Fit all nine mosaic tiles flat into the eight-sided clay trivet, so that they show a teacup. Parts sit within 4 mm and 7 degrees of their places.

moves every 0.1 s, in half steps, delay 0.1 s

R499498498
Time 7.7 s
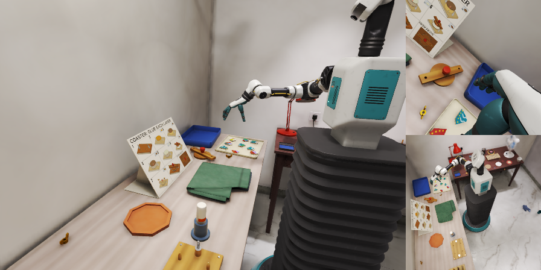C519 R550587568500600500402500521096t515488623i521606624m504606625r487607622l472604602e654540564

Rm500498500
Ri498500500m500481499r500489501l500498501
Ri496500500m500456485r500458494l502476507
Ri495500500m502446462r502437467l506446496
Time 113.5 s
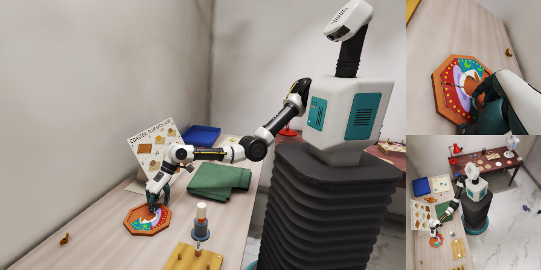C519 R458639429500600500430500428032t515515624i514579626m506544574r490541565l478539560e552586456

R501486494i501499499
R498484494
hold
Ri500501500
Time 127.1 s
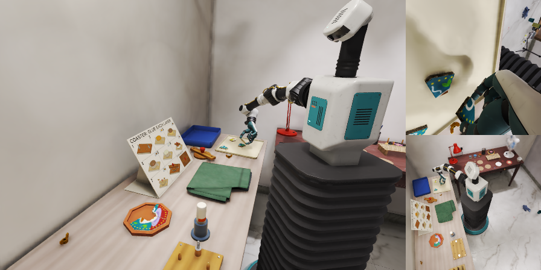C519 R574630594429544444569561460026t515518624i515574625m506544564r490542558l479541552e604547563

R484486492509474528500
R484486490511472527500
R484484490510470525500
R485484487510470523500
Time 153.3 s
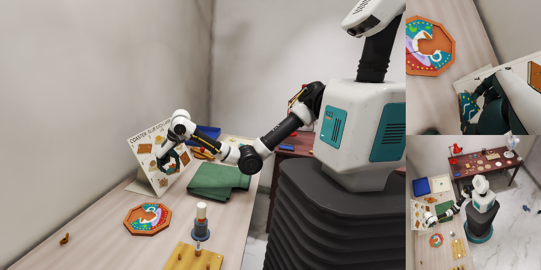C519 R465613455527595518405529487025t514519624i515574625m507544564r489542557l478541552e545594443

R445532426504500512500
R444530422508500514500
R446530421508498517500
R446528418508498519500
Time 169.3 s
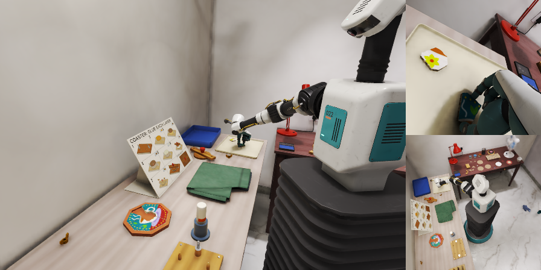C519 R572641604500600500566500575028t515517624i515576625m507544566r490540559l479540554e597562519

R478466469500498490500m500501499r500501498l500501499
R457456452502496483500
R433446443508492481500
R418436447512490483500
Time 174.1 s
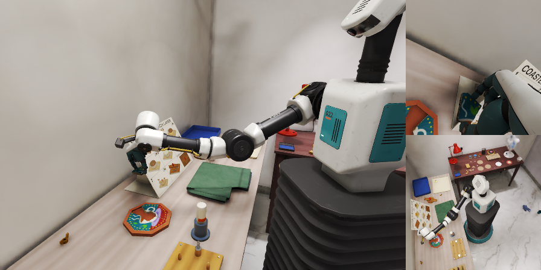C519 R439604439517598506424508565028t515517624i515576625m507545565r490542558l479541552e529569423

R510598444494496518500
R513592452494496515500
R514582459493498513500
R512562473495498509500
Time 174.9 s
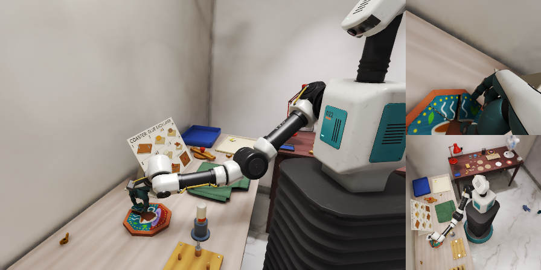C519 R441636423500600501421500561028t514517624i515576625m507545565r490542558l479541552e540584418

hold
hold
R501500504498504501500
R499506508t501507499
R499508508500504500500
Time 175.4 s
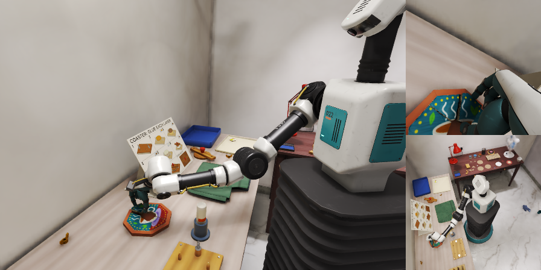C519 R441637423500600500422500562028t514517624i515576625m507545565r490542558l479541552e540584418

R500506503
R500504500
hold
hold
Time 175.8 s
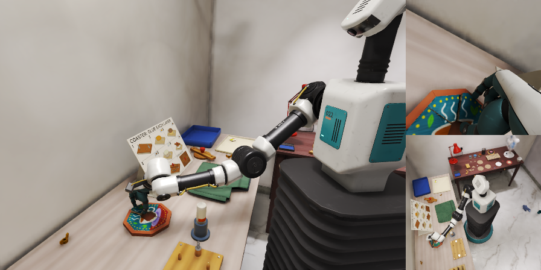C519 R440638424500600500423500563028t514517624i515576625m507545565r490542558l479541552e539583418

hold
R504498499
R504498499500498500500
hold
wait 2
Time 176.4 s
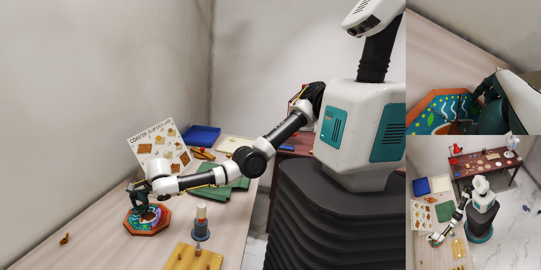C519 R440639424500600500422500563028t514517624i515576625m507545565r490542558l479541552e540583419

R502496499501498502500
R502498499
R502500499500500500500
hold
hold
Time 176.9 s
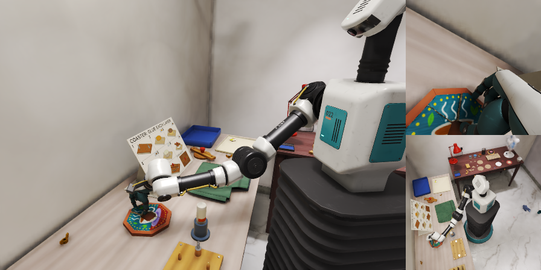C519 R440639424500600500422500562028t514517624i515576625m507545565r490542558l479541552e540583419

hold
Rt501505500i501495500
Rt500502500i500498500
Rt500499500i500501500
Rt500497500i500503500
Rt500497500i500503500
hold
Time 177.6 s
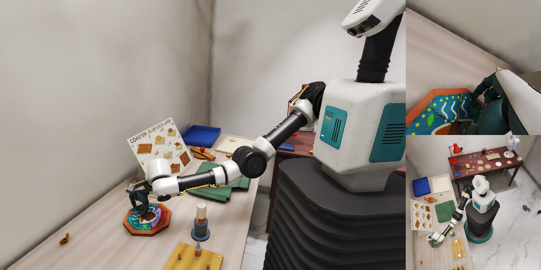C519 R440639424500600500422500562031t514515624i515578625m507545565r490542558l479541552e540583419

Rm500499504r500500502l500499502
Ri500501500m500500506r500500504
Rm500500506r500499503l501497503
Rm500500505l501498503
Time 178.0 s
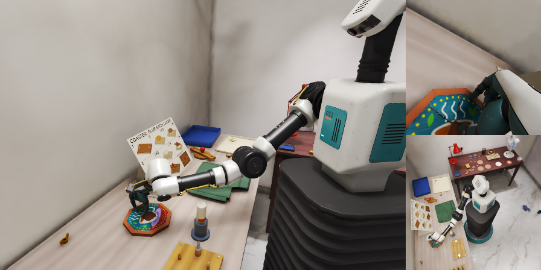C519 R440639424500600500422500562034t514513624i515580625m507544569r490542560l479540554e540583419

R500496500t501500500r500500502
R497496502m500499502r500500502l500500502
R494496505
R492496503m500500501r499500502l500500502
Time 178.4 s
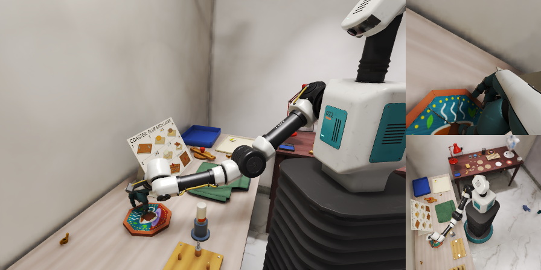C519 R440639425500600500422500562034t515513624i515580625m507544573r490541563l479538557e539583419

R494496502
Rr500500502
R502496499l500501501
R505490496r500499501
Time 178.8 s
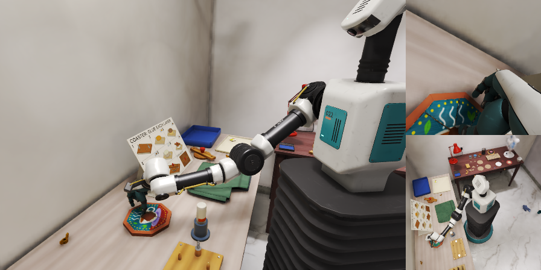C519 R438639426500600500422500562034t515513624i515580625m507544574r490541565l479538559e537581420

R508484497
hold
R503492498
hold
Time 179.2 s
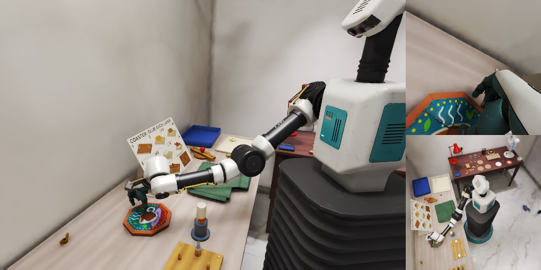C519 R439638425500600500422500562034t515513624i515580625m507544574r490540566l479539560e538582419

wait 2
R503482500t500499500i500502500
R507466505
R518450516499504493500
R532442531497506487500
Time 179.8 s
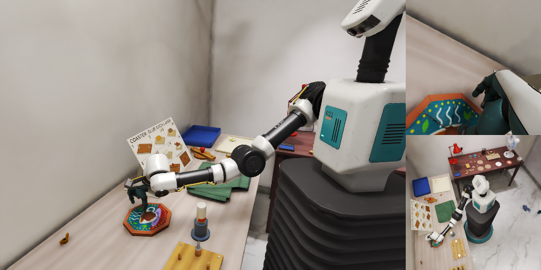C519 R439635426500600500422500562035t515513624i515581625m507544574r490540566l479539560e539583419

R548442551495508481500
R563450570493510478500
R568460584493510478500
R569470591492508481500
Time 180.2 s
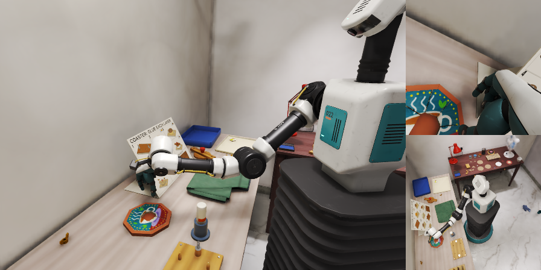C519 R448624435511599496426511566035t515512624i515582625m507544574r490540566l479539560e541586423

R565478596493506485500
R562480602494506489500
R554482602495506494500
R549480604495506497500
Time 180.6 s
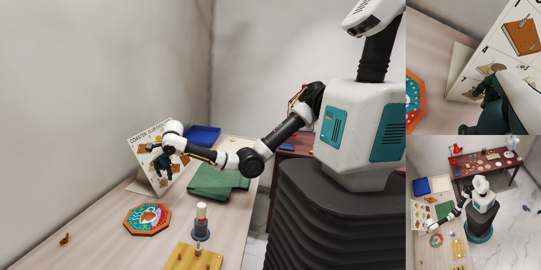C519 R462619455521597490431522569035t515512624i515582625m507544574r490540566l479539560e545593437

R545474607495504497500
R543470606496504495500
R541468605498504497500
R546468604499504498500
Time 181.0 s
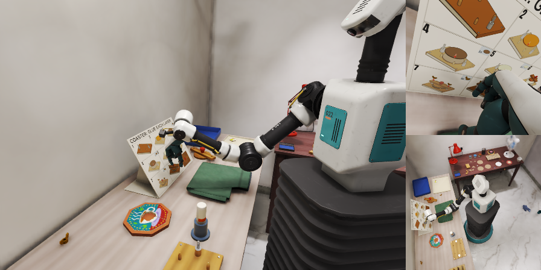C519 R471616474523596486433526570035t515512624i515582625m507544574r490540566l479539560e549595457

R552470602502504499500
R556474598503506500500
R557478582506506501500
R555482564508504501500
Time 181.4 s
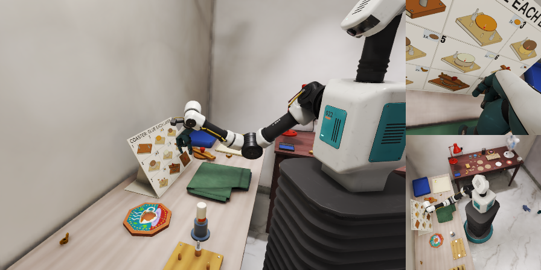C519 R480610496524596485436527572035t515512624i515582625m507544574r490540566l479539560e558592480

R543486542508500501500
R528490523506500501500
R516492510503500500500
hold
